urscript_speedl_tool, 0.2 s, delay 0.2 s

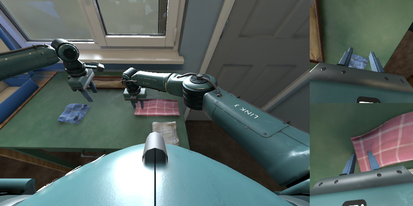R -97 505 402, 5 100 -1, 100 -5 -7, 36. L -299 376 369, 0 100 -1, 1 -1 -100, 50. Base. Head 0 50. Camera 1268, 0 76 65, 100 0 0

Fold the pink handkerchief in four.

speedl(in_tool([0.000, 0.007, 0.006, 0.00, 0.00, 0.00]), a=5) # right
rq_move(186) # right
speedl(in_tool([0.000, 0.000, 0.000, 0.00, 0.00, 0.00]), a=5) # left
rq_move(139) # left
set_base([0.000, 0.000, 0.00])
set_head([0.00, 0.00])
